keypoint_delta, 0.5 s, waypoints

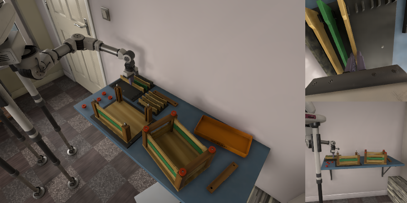R -154 846 1060, 0 100 0, -66 0 -75, 7. Base. Camera 873, 0 70 71, 100 -1 0

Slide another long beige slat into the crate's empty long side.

R502456481496499496505499506
